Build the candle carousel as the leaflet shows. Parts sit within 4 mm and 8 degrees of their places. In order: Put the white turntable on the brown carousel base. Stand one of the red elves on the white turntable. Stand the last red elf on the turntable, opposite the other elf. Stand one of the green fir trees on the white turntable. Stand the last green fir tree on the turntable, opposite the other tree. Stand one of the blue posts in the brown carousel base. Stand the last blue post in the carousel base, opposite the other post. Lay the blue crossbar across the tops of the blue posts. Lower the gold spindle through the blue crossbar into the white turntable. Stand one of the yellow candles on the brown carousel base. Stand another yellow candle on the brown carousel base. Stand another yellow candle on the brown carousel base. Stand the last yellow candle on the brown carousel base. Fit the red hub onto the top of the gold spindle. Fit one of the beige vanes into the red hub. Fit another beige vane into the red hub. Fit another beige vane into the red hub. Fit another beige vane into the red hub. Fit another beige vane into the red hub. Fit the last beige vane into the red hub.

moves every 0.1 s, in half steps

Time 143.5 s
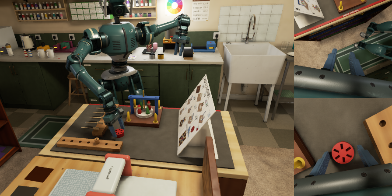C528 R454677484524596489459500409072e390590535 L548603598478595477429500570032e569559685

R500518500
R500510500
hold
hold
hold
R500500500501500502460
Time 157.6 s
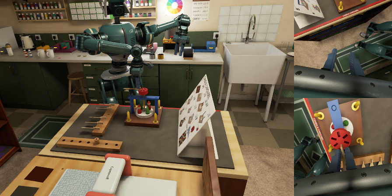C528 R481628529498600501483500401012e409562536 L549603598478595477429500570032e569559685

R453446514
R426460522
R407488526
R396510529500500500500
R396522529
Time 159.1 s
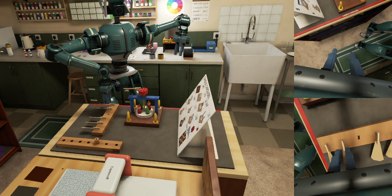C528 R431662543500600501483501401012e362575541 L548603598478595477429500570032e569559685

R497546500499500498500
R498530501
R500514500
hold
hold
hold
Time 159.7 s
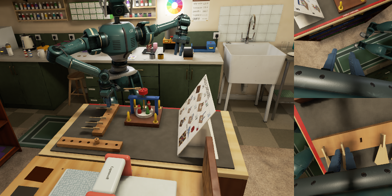C528 R431667543501600500483500401012e364577541 L548603598478595477429500570032e569559685

R500512500500500500505
R500526500
R501530502
R501524502
R500514500
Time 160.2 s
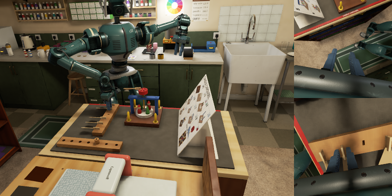C528 R431673543501600500483501401017e365580540 L548603598478595477429500570032e569559685

hold
hold
hold
R500498500500500500482
hold
hold
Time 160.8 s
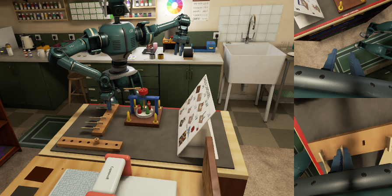C528 R431673543501600500483500401004e366580540 L548603598478595477429500570032e569559685

hold
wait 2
R500496500
R500486500
R500474500
R500466500
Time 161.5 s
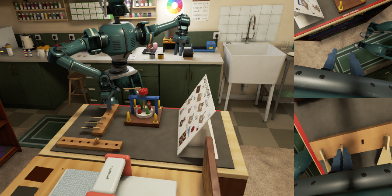C528 R431670543501600500483500401003e364579540 L548603598478595477429500570032e569559685

R500452500
R500428500e484466509
R500404500
R500392500
R506392501501506502500
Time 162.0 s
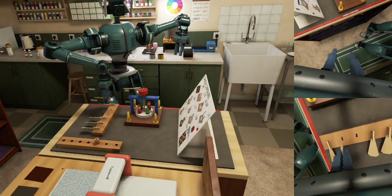C528 R431650543501600500483500401003e359571543 L548603598478595477429500570032e569559685

R516394498501518502500
R534404494501528502500
R553424490500536500500e543458484
R565448490502538499500
R570464489502538499500
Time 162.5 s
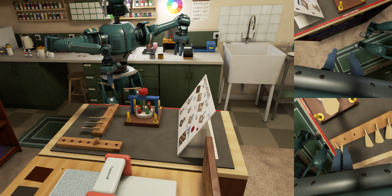C528 R441628542501600501459501409003e366561541 L548603598478595477429500570032e569559685

R571474488502538499500
R571482488500540500500
R570488489500540500500
R571490488500538497500
R571492488500538497500
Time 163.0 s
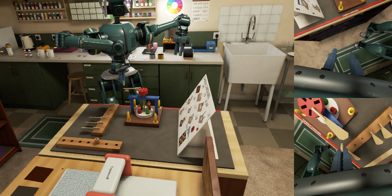C528 R459623539501600501430502428003e384557537 L549603598478595477429500570032e569559685

R573492487500538497500e570486496
R579492488500538500500
R583492487499538498500
R579500488500534497500
R569512488500528497500
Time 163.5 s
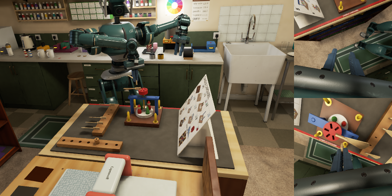C528 R480622536503600501410503456003e404555537 L549603598478595477429500570032e569559685

R548522491500520500500
R524526495500510500500
R506518498499504498500
hold
R498502501
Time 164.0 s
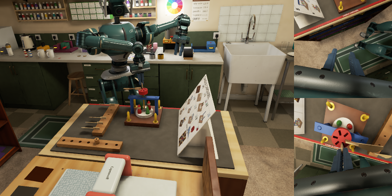C528 R486626534503600501406503465003e410558537 L548603598478595477429500570032e569559685

hold
hold
R499502498
R499504498
R499508498
R500512500
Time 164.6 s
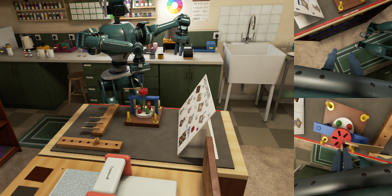C528 R486627534503600501406503465003e410558537 L548603598478595477429500570032e569559685

R500514500
R500514500
R503514500501500504500
R503514500502500506500
hold
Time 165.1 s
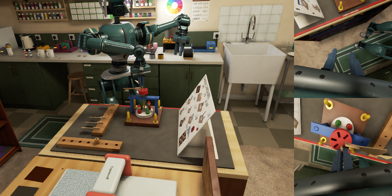C528 R486631534501600502406501465003e412560537 L549603598478595477429500570032e569559685

R500504500501500502500
hold
hold
R500498500500500500510
R500498500500500500509
hold
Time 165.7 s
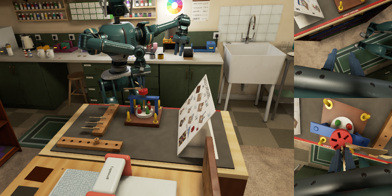C528 R486631534500600502406501465013e413561537 L548603598478595477429500570032e569559685

hold
hold
R500490500
R494478502500498500500
R470474513500488500500
R439480526500478500500
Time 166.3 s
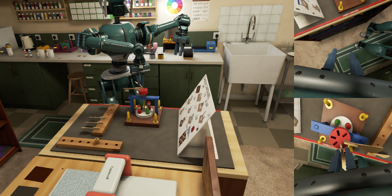C528 R484628535500600502408501462012e410559537 L549603598478595477429500570032e569559685

R417498533500468500500
R410518537500464500500e419494496
R414530536498462501500e423504498
R420532536498460501500e430510501
R424534533500460500500
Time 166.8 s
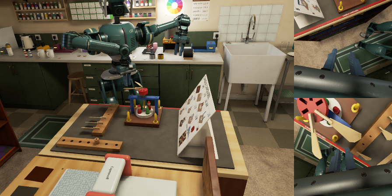C528 R462632544500600501424500434012e390558536 L548603598478595477429500570032e569559685

R426536532500462500500
R430542531500462500500
R432548530500460500500
R435554527500460500500
R438562525500462500500
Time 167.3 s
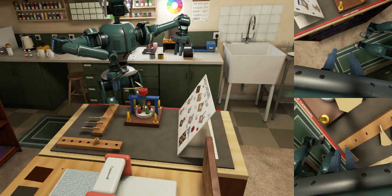C528 R444643552501600500452500412012e373565538 L548603598478595477429500570032e569559685

R444574523500462500500e466532508
R453582521500464500500
R468580514500470500500
R482570509500478500500e494548499
R491552504500486500500e500538497
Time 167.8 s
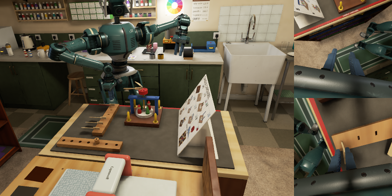C528 R434663557501600500480501402012e368575539 L548603598478595477429500570032e569559685

R496532501500492500500e503522500
R500514500e502508499
R502504499
hold
hold
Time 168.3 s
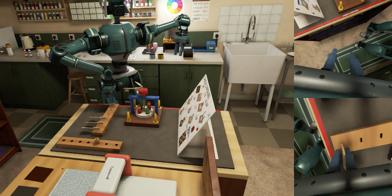C528 R433667557501600500484501401012e368578539 L548603598478595477429500570032e569559685

R500514500500500500505
R500526500
R500530500
R500524500
R500514500
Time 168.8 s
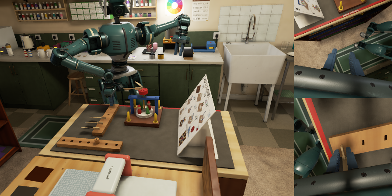C528 R433673557501600501484501401017e370581538 L548603598478595477429500570032e569559685

hold
hold
hold
R500500500500500500482
hold
hold
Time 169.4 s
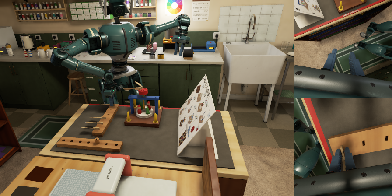C528 R433673557501600500484501401006e370581538 L548603598478595477429500570032e569559685

hold
hold
hold
R500488500
R500468500
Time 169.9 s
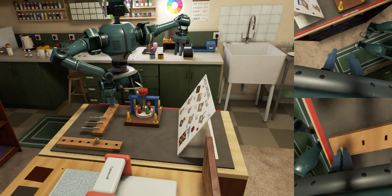C528 R433671557501600500484501401003e370581538 L548603598478595477429500570032e569559685

R500446500500508500500
R503432500500520500500
R506430498501530502500
R512430496501536502500e497466502
R517436492501538502500
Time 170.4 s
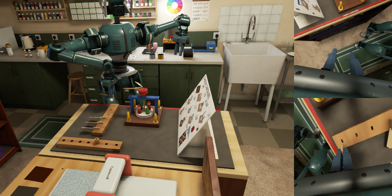C528 R435654556500600501462501408003e366574540 L548603598478595477429500570032e569559685

R521440491500538500500
R523446490500540500500
R525450491502540499500
R528456491503538500500
R531458488500538500500
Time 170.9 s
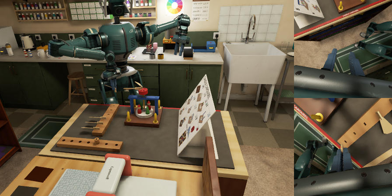C528 R441641554501600502432502427003e368568539 L548603598478595477429500570032e569559685

R533462487500538500500
R535466486502538499500e528480494
R536468485502540499500e531480494
R536472485500538500500e531480494
R536474485500538500500
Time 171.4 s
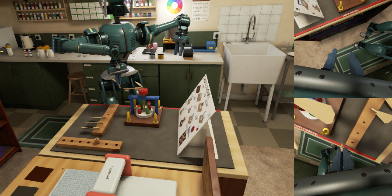C528 R450632550501600502411502455003e376563537 L548603598478595477429500570032e569559685

R539474485502538499500
R541478484502538499500
R542480483500538500500
R542482483500538500500
R542482483499540498500
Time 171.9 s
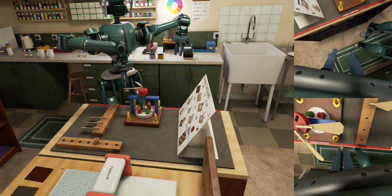C528 R461627546502600502401502489003e385560536 L548603598478595477429500570032e569559685

R544482482500540497500
R545484483500538497500
R547486482500538500500
R548488481500538500500e544488502
R551488478500538497500e548486503
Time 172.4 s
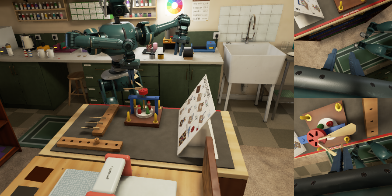C528 R473623541504600501403503524003e396557536 L548603598478595477429500570032e569559685

R554490479500538497500
R556492477499540498500
R560492477499540498500
R560500477499536498500
R556514477502532499500
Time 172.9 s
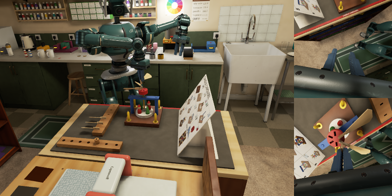C528 R489621535505600500417504555003e410556537 L548603598478595477429500570032e569559685

R541524484500524500500
R521526491499516498500
R508518497
hold
R499502498500500500500
hold
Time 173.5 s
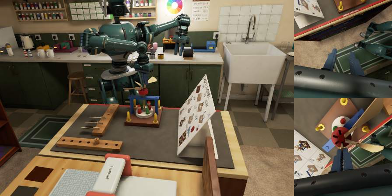C528 R493626533506600499423505564003e416559538 L548603598478595477429500570032e569559685

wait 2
R498502501
R497506500
R497510500
R500512500
R500514500
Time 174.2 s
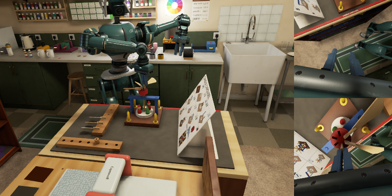C528 R492628533505600499423505564003e415560538 L548603598478595477429500570032e569559685

R502514499501500502500
R502516499504500505500
R503514500505500506500
R501510502504500505500
hold
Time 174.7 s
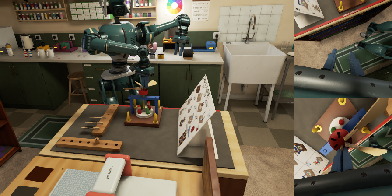C528 R493631533502600502423500564003e418562538 L549603598478595477429500570032e569559685

R500500500
hold
R500500500500500500510
R500500500500500500509
hold
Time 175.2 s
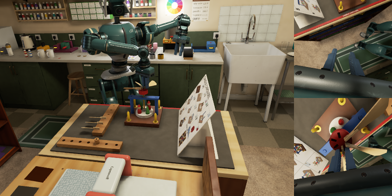C528 R493631533502600502423500564013e418562538 L548603598478595477429500570032e569559685

hold
R500498500
R500488500
R495476496500502500500
R475466484500508500500
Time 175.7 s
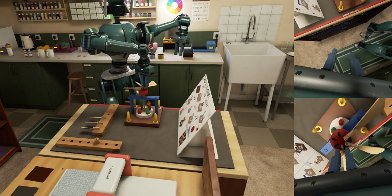C528 R492628533502600502424500564012e418561538 L549603598478595477429500570032e569559685

R451464469500514500500
R428478455498520501500
R414500447498524501500
R407510445500528500500
R409512447500530500500
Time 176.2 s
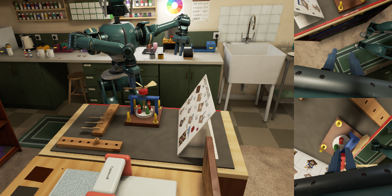C528 R472625520502600501439501579012e400559535 L548603598478595477429500570032e569559685

R407512445501534502500
R410516445500534503500e435500504
R412520444500534503500e439504506
R413524446498536501500
R411532447500536500500
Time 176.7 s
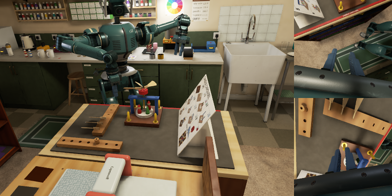C528 R448631506501600500467500594012e382561536 L548603598478595477429500570032e569559685

R413538449500536500500
R419546451500534503500
R423554453500534503500
R430566458500532500500
R436576463500530500500
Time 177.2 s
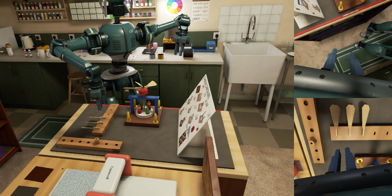C528 R428645493501600500497500600012e372568538 L548603598478595477429500570032e569559685

R452584471498528501500
R466586478498524501500e509528496
R480578487500518500500e517526492
R490562493500512500500e512528493
R496544498500508500500
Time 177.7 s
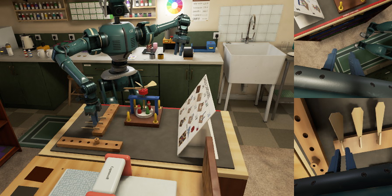C528 R421665489500600501514499599012e373576537 L548603598478595477429500570032e569559685

R499530498500506500500
R502512499
hold
hold
R500514500498500501505
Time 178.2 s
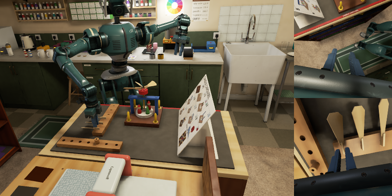C528 R421667489501600500516499599013e374578537 L548603598478595477429500570032e569559685

R500526500
R501530502
R500524500
R500514500
hold
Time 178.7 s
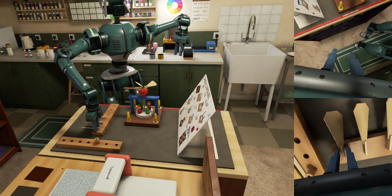C528 R422673489500600500517500599017e376581536 L548603598478595477429500570032e569559685

hold
hold
R500500500500498500482
hold
hold
hold
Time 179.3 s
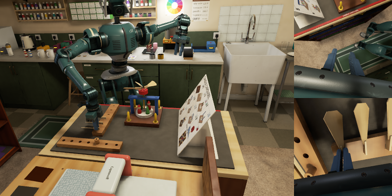C528 R422673489500600500516500599004e376581536 L548603598478595477429500570032e569559685

hold
hold
R500488500
R500468500
R501450502500494500500
R504440502502478499500
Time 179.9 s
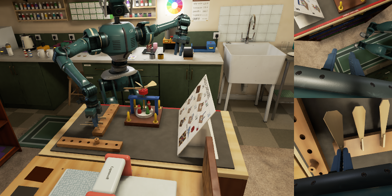C528 R422666489500600500512500599003e374578537 L548603598478595477429500570032e569559685

R509438506503466500500
R516442508501462502500
R520448510500462500500
R524454512500462500500
R525460513501462502500
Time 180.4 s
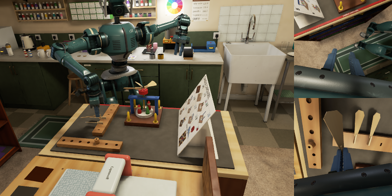C528 R426652492500600500478500598003e372573537 L548603598478595477429500570032e569559685

R528466514501462502500
R529468515500460500500e513478497
R529472515500460500500e512480499
R529474515500462500500
R531478514501462502500
